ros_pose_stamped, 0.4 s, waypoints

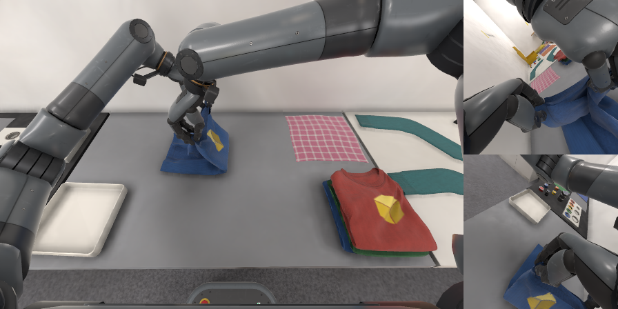R 477 95 943, -1 -24 -97, -1 97 -24, 0, tips 18 45 120, 25 59 125, 6 58 124, -13 52 121. L 621 87 945, 5 -21 -98, 0 98 -21, 0, tips 18 -45 120, 25 -61 126, 6 -59 125, -13 -53 121. Base. Head 0 50. Camera 127 0 1291, 64 0 -77, 0 -100 0
right_pose: {position: {x: 0.4775, y: 0.0954, z: 0.9434}, orientation: {x: 0.004, y: -0.993, z: 0.121, w: 0.003}}
right_gripper: {position: 0.0000}
right_thumb: {thumb_x: 0.0177, thumb_y: 0.0454, thumb_z: 0.1201}
right_index: {index_x: 0.0246, index_y: 0.0589, index_z: 0.1248}
right_middle: {middle_x: 0.0056, middle_y: 0.0578, middle_z: 0.1244}
right_ring: {ring_x: -0.0130, ring_y: 0.0519, ring_z: 0.1211}
left_pose: {position: {x: 0.6205, y: 0.0875, z: 0.9448}, orientation: {x: -0.003, y: 0.994, z: -0.107, w: 0.023}}
left_gripper: {position: 0.0000}
left_thumb: {thumb_x: 0.0180, thumb_y: -0.0445, thumb_z: 0.1204}
left_index: {index_x: 0.0247, index_y: -0.0611, index_z: 0.1256}
left_middle: {middle_x: 0.0056, middle_y: -0.0589, middle_z: 0.1245}
left_ring: {ring_x: -0.0131, ring_y: -0.0526, ring_z: 0.1213}
base: {forward: 0.0000, left: 0.0000, turn_left: 0.000}
head: {pan: 0.001, tilt: 0.873}

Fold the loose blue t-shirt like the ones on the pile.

right_pose: {position: {x: 0.4766, y: 0.1456, z: 0.9208}, orientation: {x: 0.004, y: -0.985, z: 0.170, w: 0.001}}
right_thumb: {thumb_x: 0.0217, thumb_y: 0.0696, thumb_z: 0.1070}
right_index: {index_x: 0.0226, index_y: 0.0381, index_z: 0.1157}
right_middle: {middle_x: 0.0056, middle_y: 0.0474, middle_z: 0.1201}
right_ring: {ring_x: -0.0132, ring_y: 0.0526, ring_z: 0.1210}
left_pose: {position: {x: 0.6207, y: 0.1375, z: 0.9226}, orientation: {x: -0.001, y: 0.987, z: -0.157, w: 0.019}}
left_thumb: {thumb_x: 0.0212, thumb_y: -0.0676, thumb_z: 0.1077}
left_index: {index_x: 0.0228, index_y: -0.0372, index_z: 0.1154}
left_middle: {middle_x: 0.0056, middle_y: -0.0480, middle_z: 0.1192}
left_ring: {ring_x: -0.0132, ring_y: -0.0535, ring_z: 0.1214}
head: {pan: 0.001, tilt: 0.871}
